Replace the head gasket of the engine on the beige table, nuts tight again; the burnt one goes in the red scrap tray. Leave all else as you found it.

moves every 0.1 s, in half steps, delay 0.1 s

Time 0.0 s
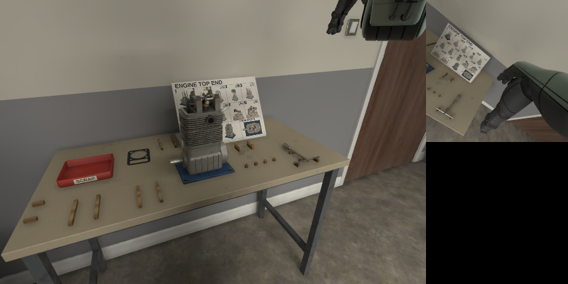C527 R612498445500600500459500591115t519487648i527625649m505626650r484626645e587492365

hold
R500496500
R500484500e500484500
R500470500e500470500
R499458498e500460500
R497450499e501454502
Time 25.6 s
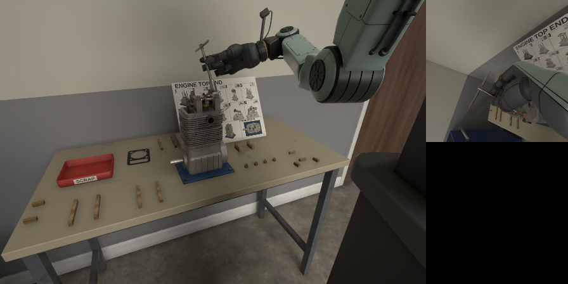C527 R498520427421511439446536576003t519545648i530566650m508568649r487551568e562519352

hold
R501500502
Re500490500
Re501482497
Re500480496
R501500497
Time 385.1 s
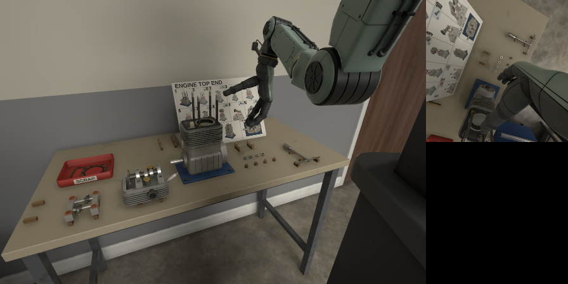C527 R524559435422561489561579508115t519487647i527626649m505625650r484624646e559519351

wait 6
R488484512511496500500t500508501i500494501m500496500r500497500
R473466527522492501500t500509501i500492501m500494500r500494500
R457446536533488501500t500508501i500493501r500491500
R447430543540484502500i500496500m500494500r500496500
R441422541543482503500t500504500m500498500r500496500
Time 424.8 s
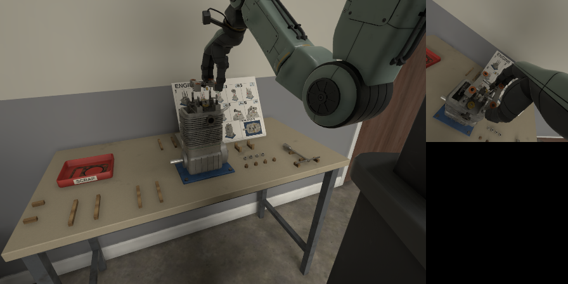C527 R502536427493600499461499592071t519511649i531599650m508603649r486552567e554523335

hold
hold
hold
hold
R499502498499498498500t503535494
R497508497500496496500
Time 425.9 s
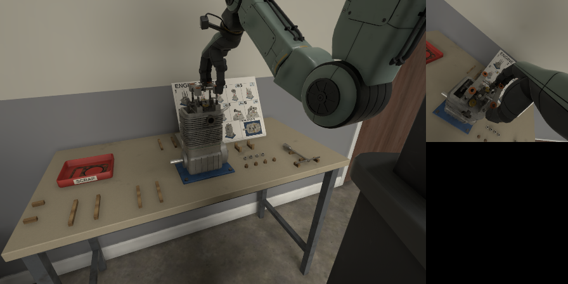C527 R501538427498600499458500591071t518511649i531599650m509604650r486552567e554523335

R502500499
R503502501t504534494
R503502503500502500500
R499500503500506500500
R496500502
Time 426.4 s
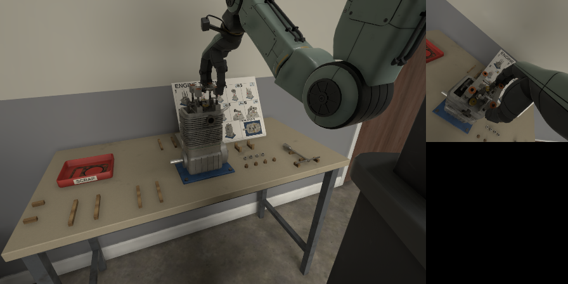C527 R502539427498600499457500590071t520511649i531599650m509604650r486552567e554523335

R497500499
R498502496
R500502496
R503502497498498501500
R504504498498496501500
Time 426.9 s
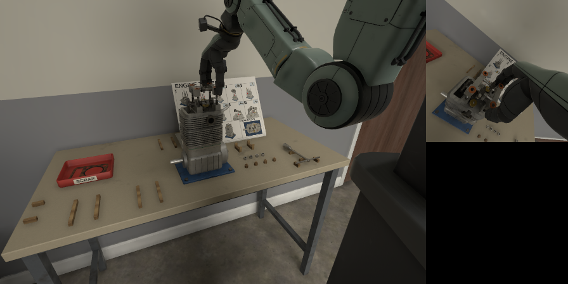C527 R501539426498600499459500591071t520512648i531599650m509604650r486552567e554523334

R503504501
R502506499
R500506500500500500500
R500510500
R500514500
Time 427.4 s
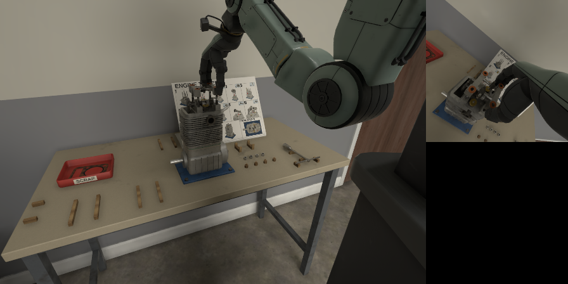C527 R501539427498600499458500591071t520512648i531599650m509604650r486552567e554523335

R502518499
R502520499
hold
R500520500
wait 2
R502516499
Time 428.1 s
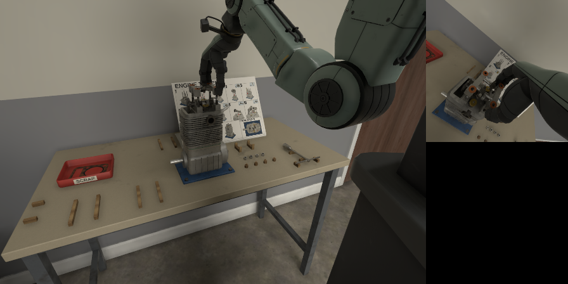C527 R501540427498600499458500591071t520511648i531599650m509603649r486552567e554523334

R502510499
R502502499
R502494499
R502486499
R499478498
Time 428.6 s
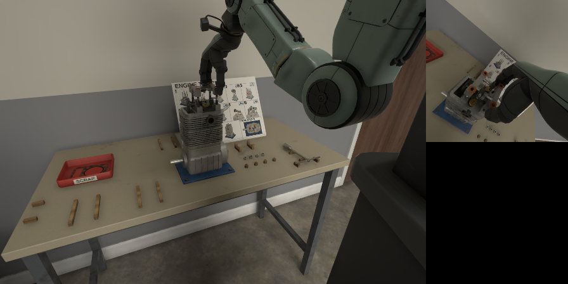C527 R502539427498600498457501591071t520511648i531599650m509603649r486552567e554523335

R499480498
R500486500
hold
hold
R500498500
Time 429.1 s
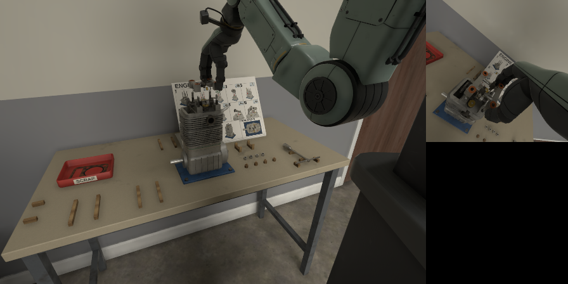C527 R502536427498600499457500591071t520511648i531599650m509603649r486552567e553523336

hold
hold
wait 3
R502504499
R502508499500498500500
R502510499
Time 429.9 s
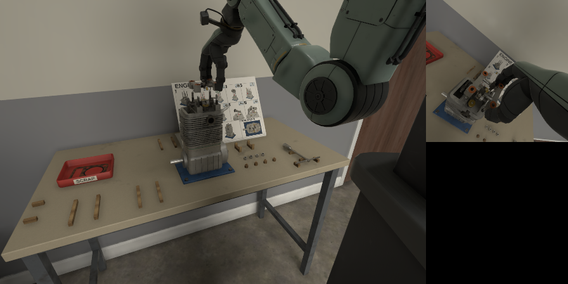C527 R502537426498600498457501590071t520511648i531599650m509603649r486552567e553523336

R500510500500498500500
R499506498
R499502498498496501500
R501500497
R503500497500498500500
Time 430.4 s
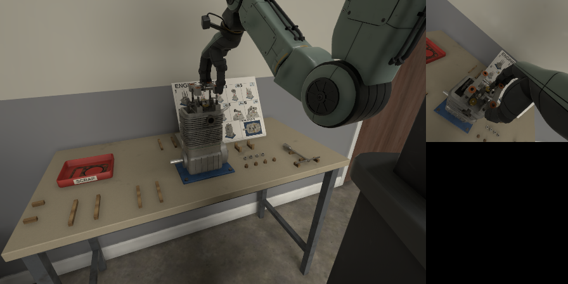C527 R502539426499600498455501589071t520511648i531599650m509603649r486552567e554523335

R504500498500500500500
R503500503500504500500
R500500504500506500500
R495500502500506500500
R496500500
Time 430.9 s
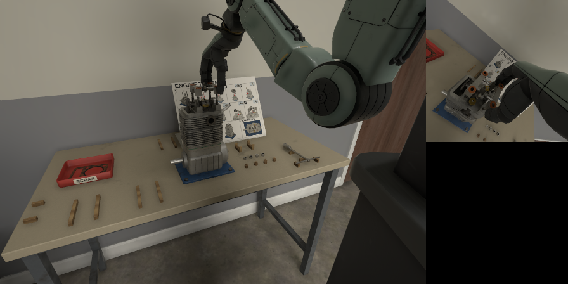C527 R502539427499600498457501590071t520511648i531599650m509603649r486552567e554523335

R498500496
R502500495501498502500
R505500496501496502500
R504500500500494500500
R504500505500494500500
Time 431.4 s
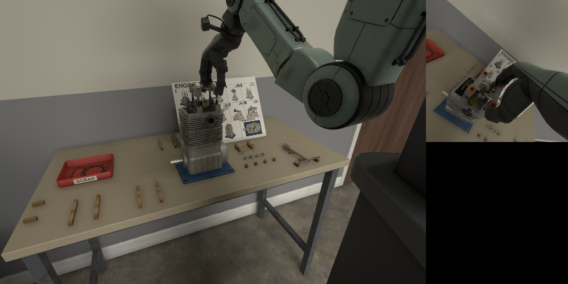C527 R502539426498600498456501590071t520511648i531599650m509603649r486552567e554523334

R500502504
R495502502
R495502498498502501500
R496502495498504501500
R500502496500504500500
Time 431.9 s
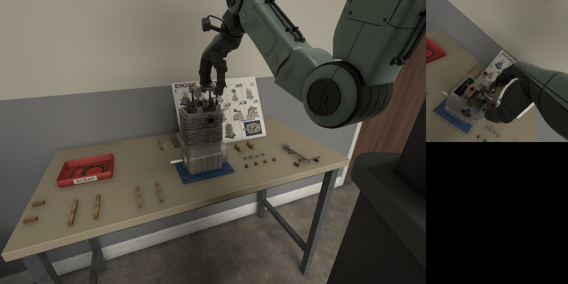C527 R502540427498600498455501589071t520512648i531599650m509604649r486552567e554523335

R503502497
R503504497
hold
R502508499
R502512499
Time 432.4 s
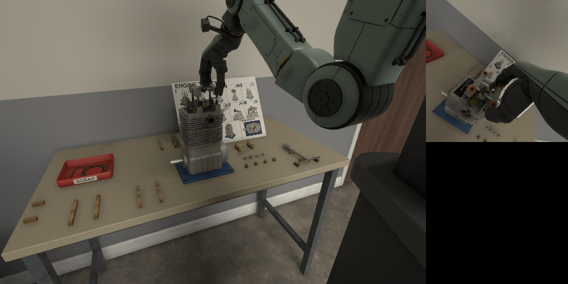C527 R502540427498600499456500590071t520512648i531599650m509604649r486552567e554523334

R501514497
R501508497
hold
hold
R501504497
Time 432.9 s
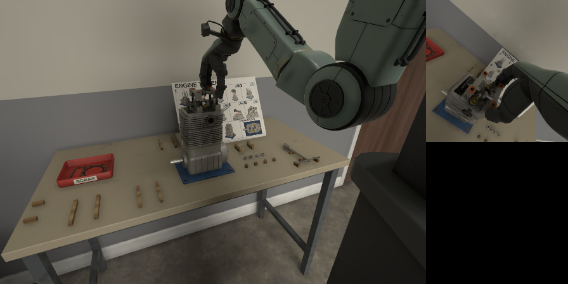C527 R502542427498600499456501590071t520512648i531599650m509604650r486552567e555523334

R501510497
R501508497
R501506497
R501506497
R501506497
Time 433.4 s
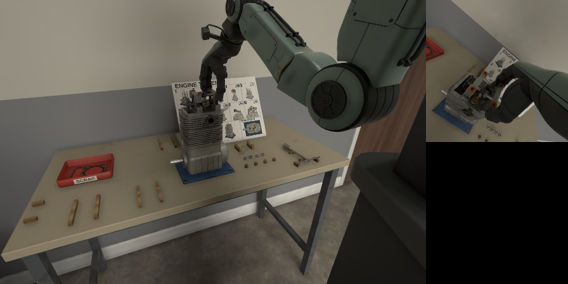C527 R502544427498600499456500590071t520512648i531599650m509604650r486552567e555523333

R501506497
R501506497
R501506497
R501506497
R501508497
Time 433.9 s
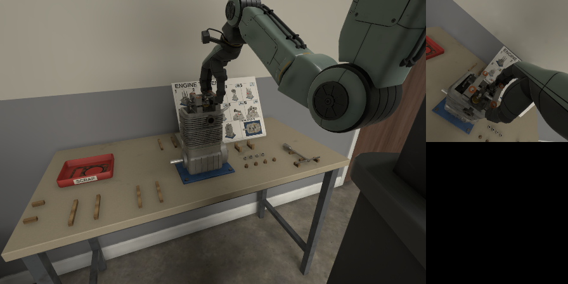C527 R502546427498600499456500590071t520512648i531599650m509604650r486552567e555523332

R501508497
R501504497
R501502497
Rt504534495i498485498m499480497
hold
R500498500500500500500
hold
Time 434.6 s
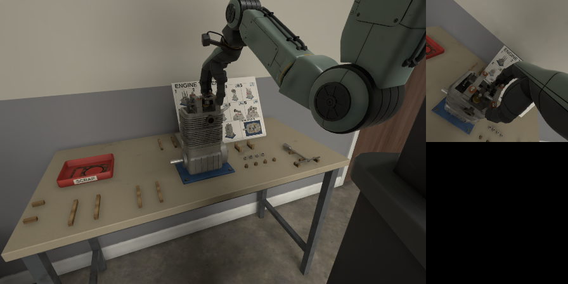C527 R502548427498600499456500590071t520512648i531599650m508604650r486552567e556524331

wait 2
R500500500t503529496i499488499m500484497
Rt501512500i500495500m500493500
Rt500499500i500501500m500500501
Rm500501500
Ri500501500
Rt501500500i500501500m500501500
Rt500499500i499502500m500502500
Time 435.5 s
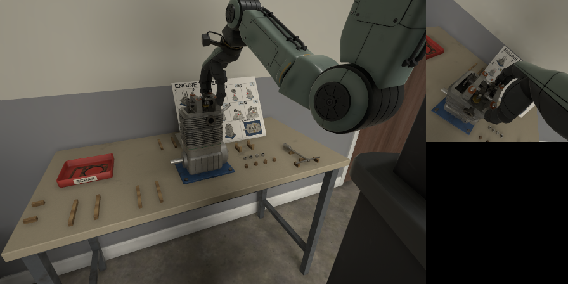C527 R502548427498600499456500590075t520509648i531600650m508605650r486552567e556524331

Rt500494500i499506500m500506500r500499502
Rt500491500i499510500m500509500r500499506
Rt500491500i499514499m500510500r500499506
Ri500508500r500499507
Ri500503500m500502500r500499506
Ri500499500m500499500r500498505
